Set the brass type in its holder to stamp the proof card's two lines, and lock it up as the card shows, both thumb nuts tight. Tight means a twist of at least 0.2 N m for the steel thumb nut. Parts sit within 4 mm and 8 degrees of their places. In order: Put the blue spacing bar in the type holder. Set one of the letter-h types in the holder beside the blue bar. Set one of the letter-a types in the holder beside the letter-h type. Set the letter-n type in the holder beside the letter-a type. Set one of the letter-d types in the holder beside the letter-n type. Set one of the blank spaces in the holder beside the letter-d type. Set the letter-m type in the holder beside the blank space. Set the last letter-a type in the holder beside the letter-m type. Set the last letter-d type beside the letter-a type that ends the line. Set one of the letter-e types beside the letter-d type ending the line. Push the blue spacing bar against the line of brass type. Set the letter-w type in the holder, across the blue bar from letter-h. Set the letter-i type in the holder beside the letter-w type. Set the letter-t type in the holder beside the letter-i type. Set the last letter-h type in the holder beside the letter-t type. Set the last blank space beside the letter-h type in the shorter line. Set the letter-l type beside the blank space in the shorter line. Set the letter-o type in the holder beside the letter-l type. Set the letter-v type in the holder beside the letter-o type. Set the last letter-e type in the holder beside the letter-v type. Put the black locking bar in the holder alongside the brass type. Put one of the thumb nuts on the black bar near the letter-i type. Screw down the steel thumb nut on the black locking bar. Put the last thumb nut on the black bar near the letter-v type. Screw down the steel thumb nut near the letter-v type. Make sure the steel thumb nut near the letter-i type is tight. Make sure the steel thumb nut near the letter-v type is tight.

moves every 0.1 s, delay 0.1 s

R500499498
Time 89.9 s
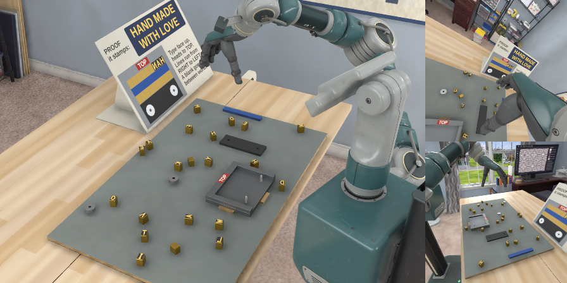C535 R504648535499600500430500571096t515488623i521606624m504606625r487607622l472604602e593634542

R500498498
R500493498e501494501
R500486498e501487501
R500479498e501480501
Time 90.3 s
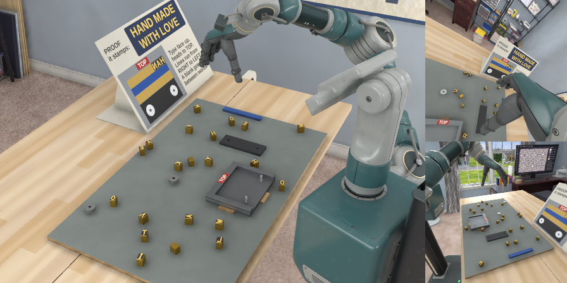C535 R504646535499600500430500571096t515488623i521606624m504606625r487607622l472604602e593633542

R500475498e500477500
R500470499e499475499
R500472499e499477499
R500477498e500480500
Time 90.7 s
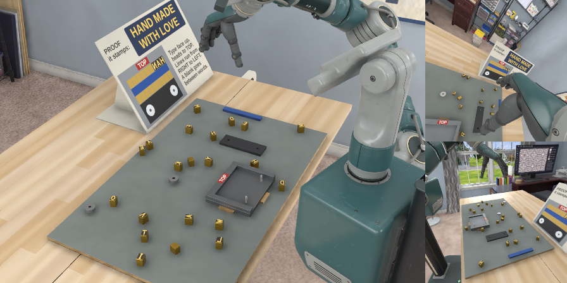C535 R504637535499600500430500571096t515488623i521606624m504606625r487607622l472604602e593624542

R500480498e501481501
R500479498e501480501
R500478498e501479501
R500478498e501479501
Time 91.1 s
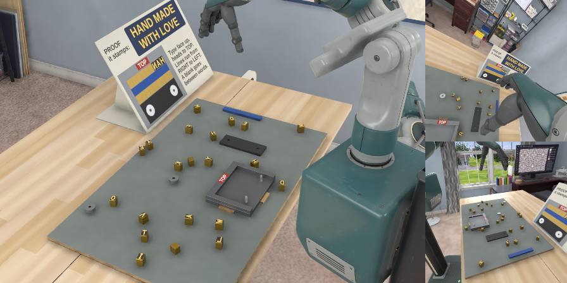C535 R504627535499600500430500571096t515488623i521606624m504606625r487607622l472604602e593615542

R500477498e501479501
R500478498e501479501
R500477498e500478500
R500478498e501479500
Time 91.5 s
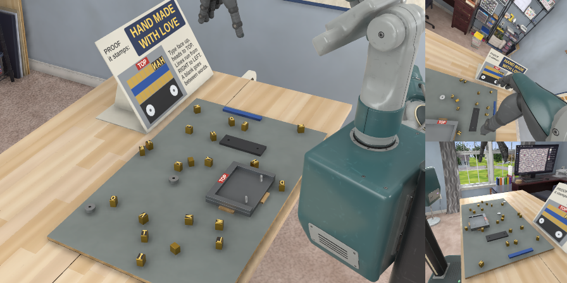C535 R504618535499600500430500571096t515488623i521606624m504606625r487607622l472604602e593606542

R500480498e501481501
R500486498e502483502
R500493498
hold
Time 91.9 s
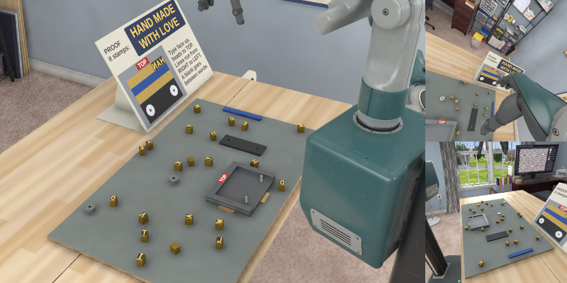C535 R504611535500600500430500571096t515488623i521606624m504606625r487607622l472604602e593598542

hold
hold
R500498498
hold
Ri499500500m500496500
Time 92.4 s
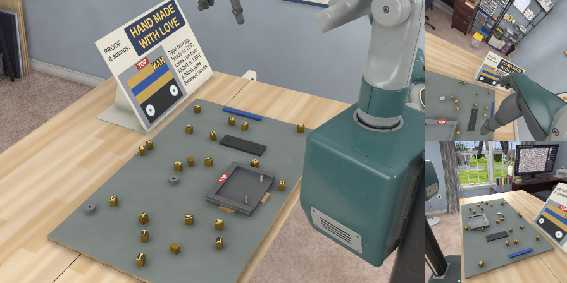C535 R504611535499600500430500571096t515488623i521606624m504606625r487607622l472604602e594597542

Ri497500500m500476497r500484501l500495502
Ri496500500m501449480r500456492l502471507
Ri495500500m502444456r502437465l506442492
Rm502464456r503451448l507441464
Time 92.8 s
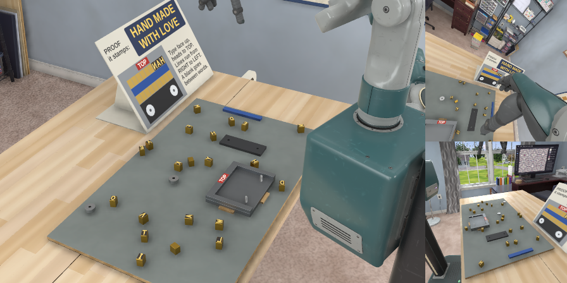C535 R504611535499600500430500571090t515488623i519606624m504580621r487588622l472596606e594597542

Rm501487472r502477456l505465455
Rm501497491r501496479l501492465
Rm500499495l500500488
Rr500500498l501500498
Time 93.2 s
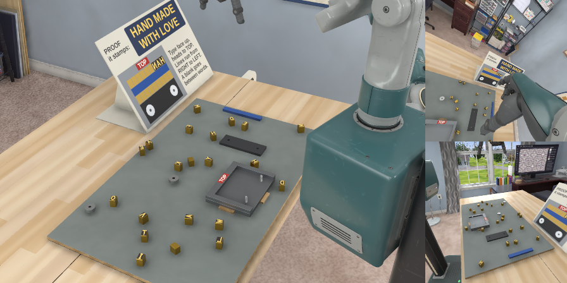C535 R504611535499600500430500571072t515488623i515605624m506544578r490540570l478539565e594597542

R500503500500501500500t500504501i500490502r500501496l501500497
R502513506500505500500t500510501i500485501
R504524514500509500500t500511501i500484497
R507534521500513500500t500512500i500488491
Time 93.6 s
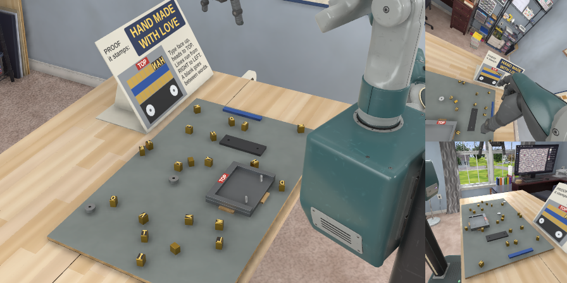C535 R504613536499600500432500573063t515492624i515596625m506544575r490540567l479539560e594598543

R508540525501515500500t500510496i501489484
R508543526501516500500t500512488i501489486
R507543526501516500500t500512483i501490491
R507542526500516500500t500509486i501490497
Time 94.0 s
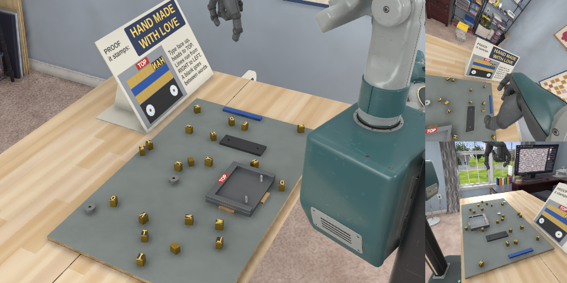C535 R507628547499600500448500585039t516507621i516579610m506544575r490540566l479539559e598605546

R508542525500516500500t501511492i501495499
R508542526500516500500t501511497i500495500
R508543526501516499500t500504499i500495499m500500499e503515505
R508542526501516499500t500497500i500499500
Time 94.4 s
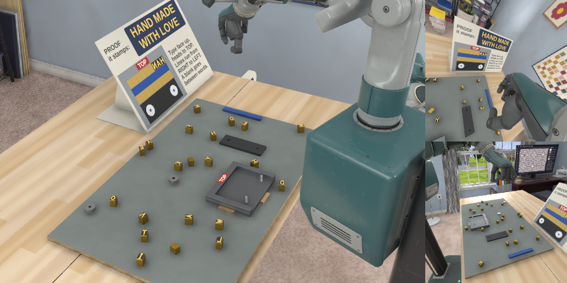C535 R510646558499600500468500595021t516521607i517570607m506544575r490540566l479539559e600612548

R508542526501516500500t501500500i500499500
R508543526500516500500t501502500m500500501
R508542526500516500500
R507542526501516500500t500503499i501497499m500500501
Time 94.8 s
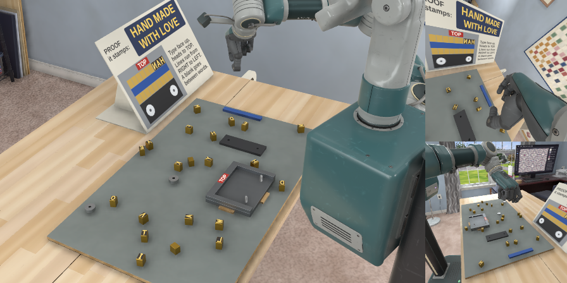C535 R513664570500600500491500600019t517522606i517568607m506544574r490540566l479539559e600619550

R507542525501516500500t501511497i502489496m500500497r500500498l500500498
R507543524501516500500t500501500i500500501m500500499r500500501l500500501
R508544523501516500500t500500501m500500501r500500501l500500501
R507544523501516500500i499507502m500500502r500500501l500500501
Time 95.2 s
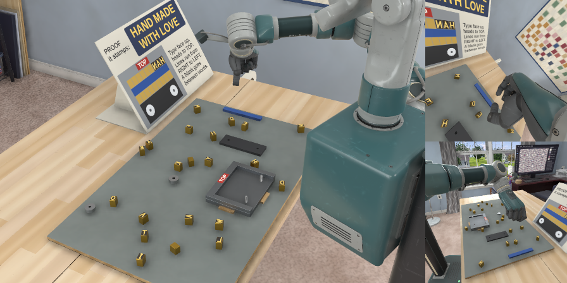C535 R516681581500600500513500599008t518530605i518561605m506543573r490540565l479539559e597626551

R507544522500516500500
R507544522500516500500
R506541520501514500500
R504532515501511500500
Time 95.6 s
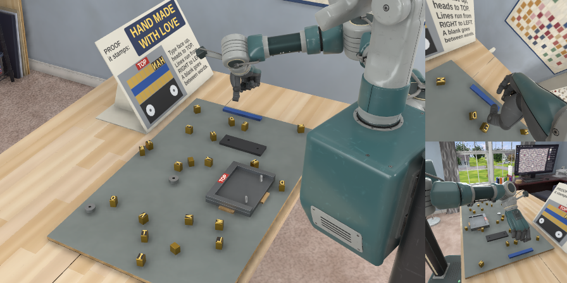C535 R519698590500600500533500594014t517526606i517568608m506543574r490540566l479539560e591635552

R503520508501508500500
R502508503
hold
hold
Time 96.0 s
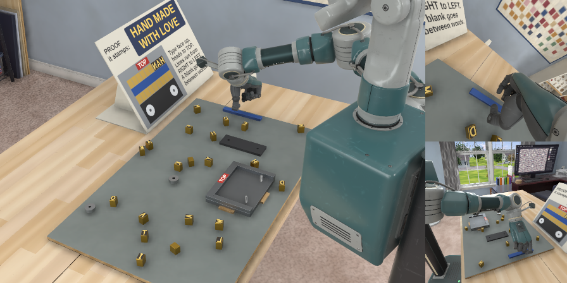C535 R520710596500600500547500588015t517526606i517568607m506543574r490540566l479539560e587640551

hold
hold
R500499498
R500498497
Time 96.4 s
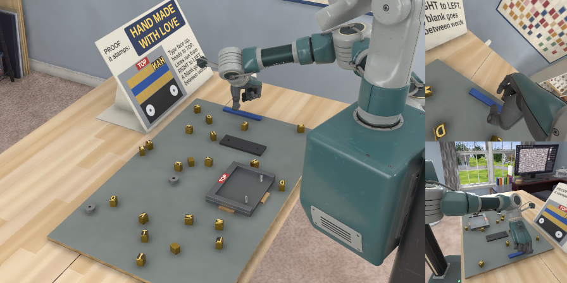C535 R521710596500600500547500589015t517526606i517568607m506543574r490540566l479539560e587640551

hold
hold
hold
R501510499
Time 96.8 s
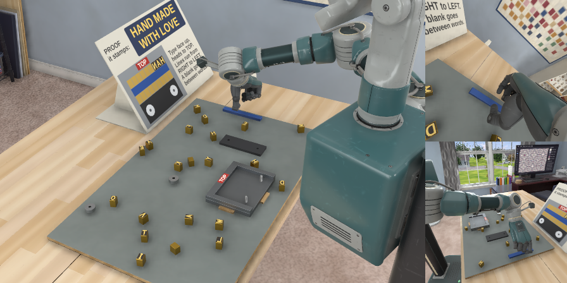C535 R520709595500600500547500589015t517526606i517568607m506543574r490540566l479539560e587639551

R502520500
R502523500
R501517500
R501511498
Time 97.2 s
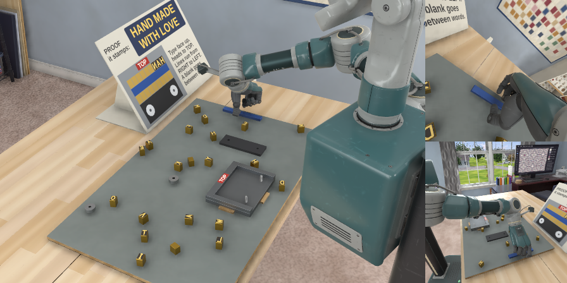C535 R521716596500600500546500589015t517526606i517568607m506543574r490540566l479539560e587642551

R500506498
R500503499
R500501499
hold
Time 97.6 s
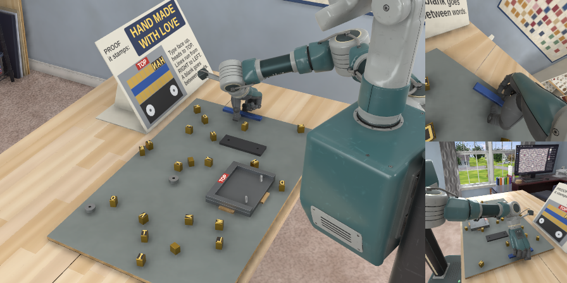C535 R521719596500600500547500589015t517526606i517568607m506543574r490540566l479539560e586644551

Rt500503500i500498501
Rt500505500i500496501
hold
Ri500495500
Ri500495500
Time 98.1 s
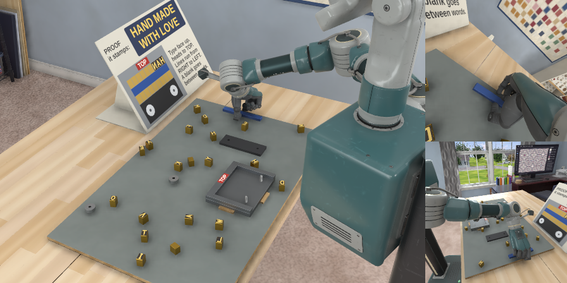C535 R521719596500600501547499588011t517529606i517567608m506543574r490540566l479539560e586644551

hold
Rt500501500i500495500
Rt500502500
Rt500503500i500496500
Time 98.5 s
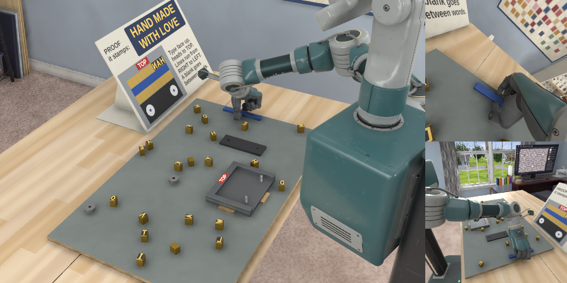C535 R521719596500600501547499588006t517532606i518562607m506543574r490540566l479539560e586644551

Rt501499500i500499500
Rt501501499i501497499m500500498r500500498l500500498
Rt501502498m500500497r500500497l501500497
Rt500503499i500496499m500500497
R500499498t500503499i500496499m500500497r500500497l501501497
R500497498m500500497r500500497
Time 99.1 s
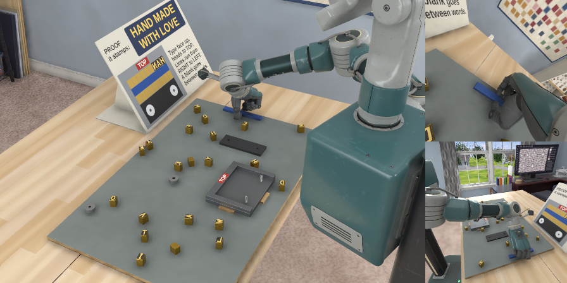C535 R521719596500600501547499588004t518533605i518561607m506543572r490540564l479539557e586644551

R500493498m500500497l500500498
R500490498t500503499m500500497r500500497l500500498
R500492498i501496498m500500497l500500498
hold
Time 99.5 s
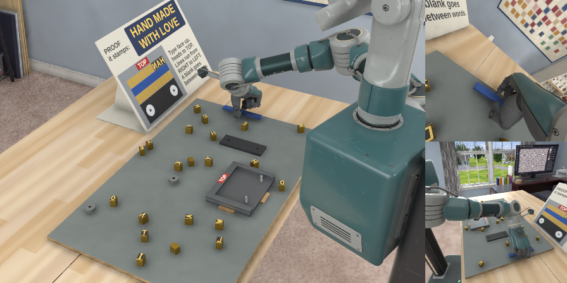C535 R521718596500600500546500589004t517533606i518560608m506543569r490540561l479540555e586643551

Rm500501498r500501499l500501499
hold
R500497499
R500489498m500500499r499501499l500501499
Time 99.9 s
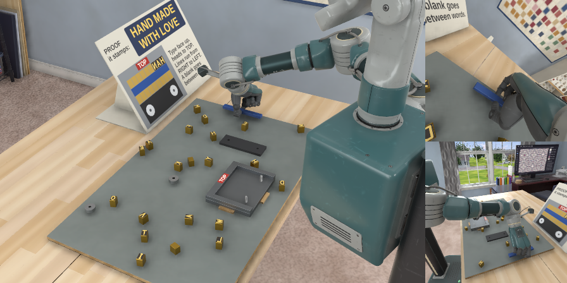C535 R521717596500600500546500589004t517533606i518560608m506544565r490541559l479541553e587643551

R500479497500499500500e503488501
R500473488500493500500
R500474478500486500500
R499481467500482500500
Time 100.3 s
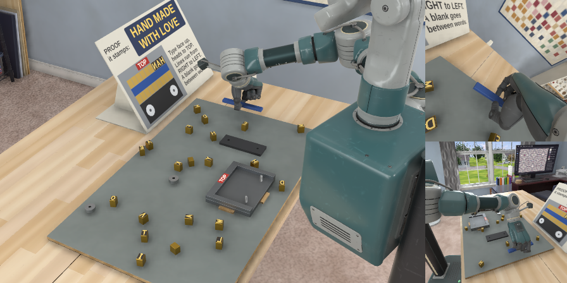C535 R521709593500600500541500591004t517533606i518560608m506544565r490541558l478542552e589639552

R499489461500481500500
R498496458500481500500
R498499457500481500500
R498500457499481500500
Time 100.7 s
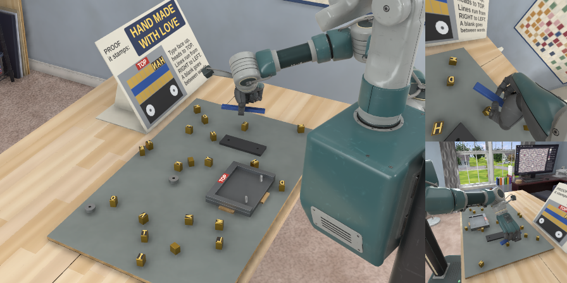C535 R521705578500600501515499599004t517533606i518560608m506544565r490541558l478542552e597635552

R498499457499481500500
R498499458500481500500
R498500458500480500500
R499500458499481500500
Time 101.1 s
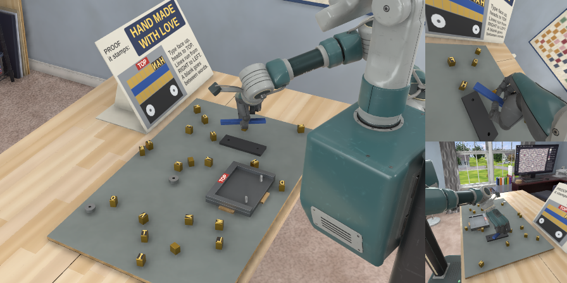C535 R520705561499600501488499599004t517533606i518560608m506544565r490541558l478542552e602635552

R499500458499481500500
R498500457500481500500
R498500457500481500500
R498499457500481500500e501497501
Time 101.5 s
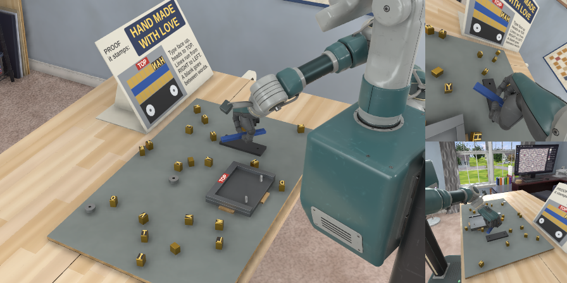C535 R519705544499600501462499592004t517533606i518560608m506544565r490541558l478542552e604635552

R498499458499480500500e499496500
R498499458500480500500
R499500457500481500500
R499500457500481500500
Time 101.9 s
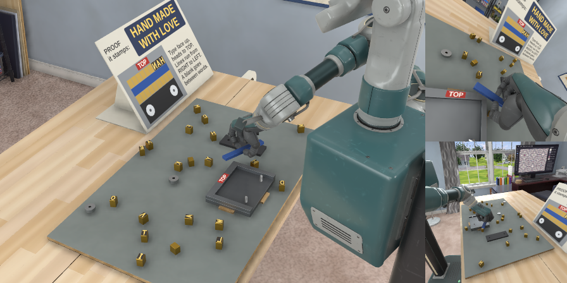C535 R519705527499600501438499578004t517533606i518560608m506544565r490541558l478542552e602635552

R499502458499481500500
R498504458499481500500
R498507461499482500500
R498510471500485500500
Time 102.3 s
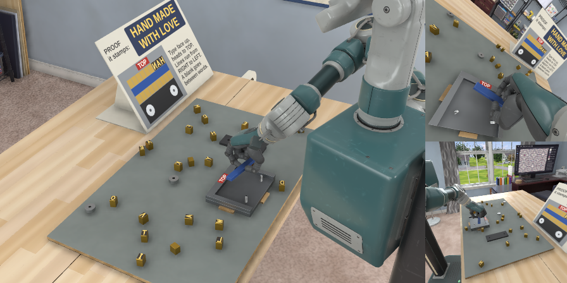C535 R518706510499600500419499559004t517533606i518560608m506544565r490541558l478542552e598636552

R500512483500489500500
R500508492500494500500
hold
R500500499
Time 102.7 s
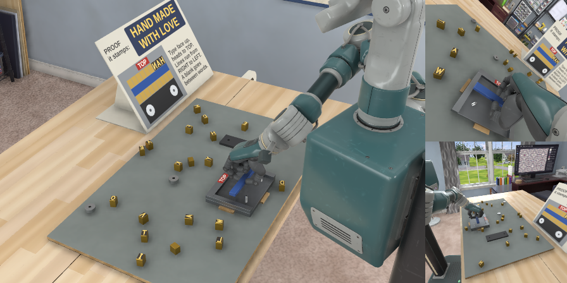C535 R518710504499600500412499547004t517533606i518560608m506544565r490541558l478542552e594639552

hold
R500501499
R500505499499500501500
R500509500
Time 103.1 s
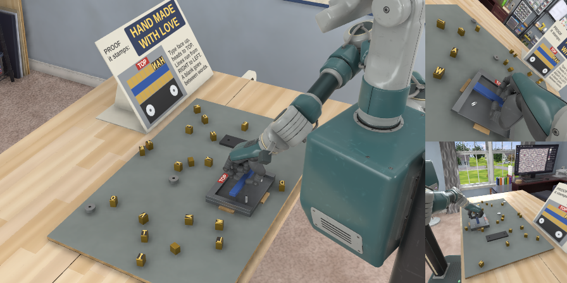C535 R518710505499600500412499547004t517533606i518560608m506544565r490541558l478542552e595639552

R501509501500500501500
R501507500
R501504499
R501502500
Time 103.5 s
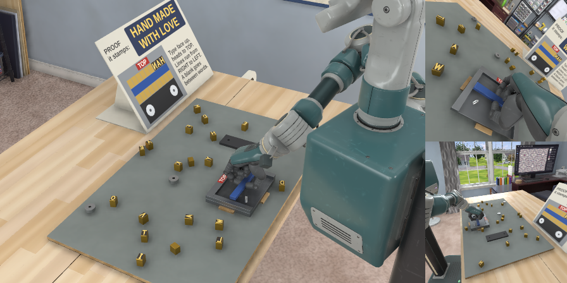C535 R518714505498600499412499547004t517533606i518560608m506544565r490541558l478542552e596641552

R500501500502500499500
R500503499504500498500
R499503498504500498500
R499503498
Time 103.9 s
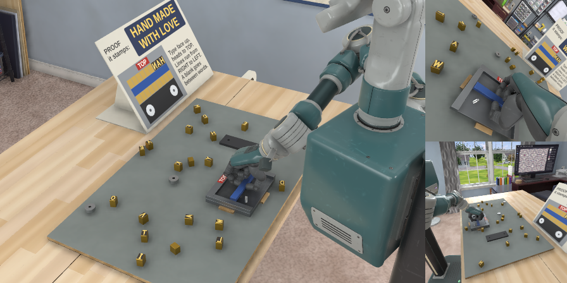C535 R518715506499600502412498547004t517533606i518560608m506544565r490541558l478542552e595642552

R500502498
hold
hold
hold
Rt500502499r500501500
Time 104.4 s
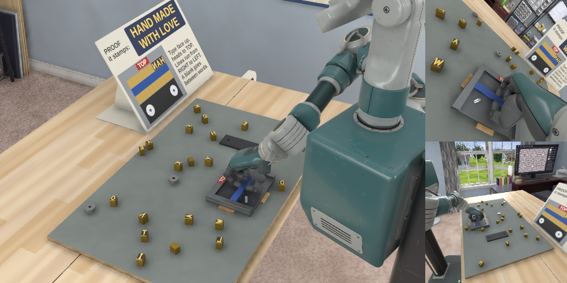C535 R518716505500600503412498547004t517533606i518560608m506544565r490541558l478542552e593643552

Rt500501500i500499500
Rt500499500i500501500r500499500
Rt500498500r500499500
Rt500498500i500502499
Rt500497501i500503500
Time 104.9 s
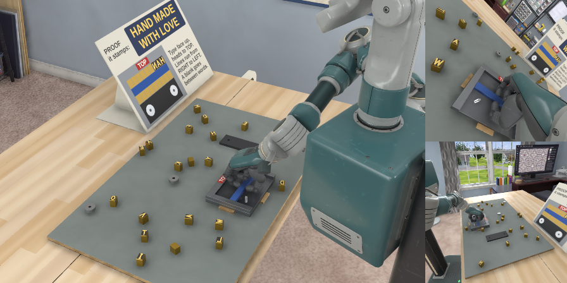C535 R518716505500600503412498547006t517532606i518561608m506544565r490541558l478542552e593643552

Rt500497500i500503500
Ri499503500m500499504r500500502l500499501
Rm500500506r500498503l501498505
Rm500499507r500499506
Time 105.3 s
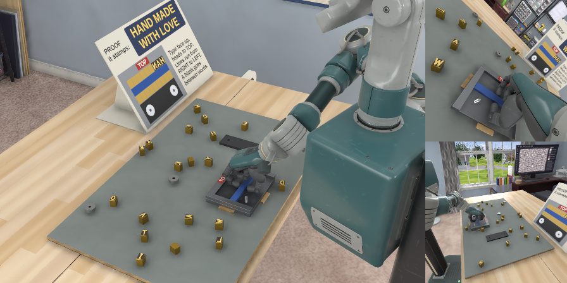C535 R518716505500600503412498547010t517529607i518564608m506544565r490541558l478542552e593643552

R500499499m500500506l500499502
R500497499l500500502
R500494499r500500502l500500502
R500489498r500500502
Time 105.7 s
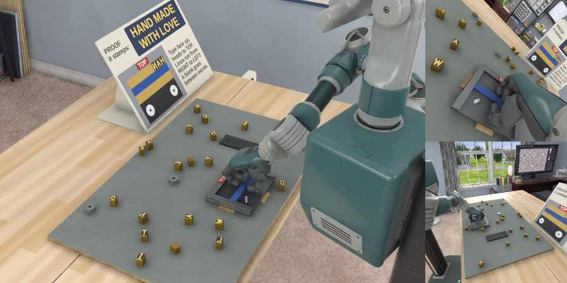C535 R518715506500600503412498547011t517528606i517566608m506543573r490540564l478540556e593642552

R500484498l500500502e501487500
R499481499m500500501r500501501
R499481499
R500487499
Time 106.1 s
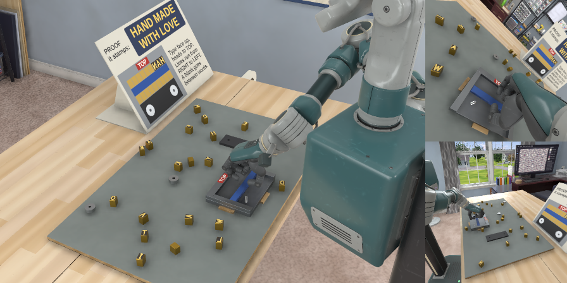C535 R518709505500600503412498547011t517528606i517566608m506543574r490540566l478539559e593638552

hold
hold
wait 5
R500499498
R500494498e501493500
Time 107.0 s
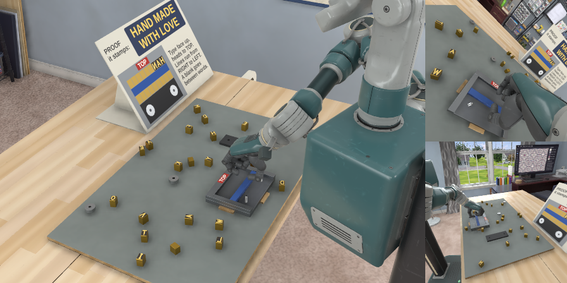C535 R518706506500600503412498547011t517528606i517566608m506543574r490540566l478540559e594636552

R500489499e501488500
R500489499
hold
R500499498
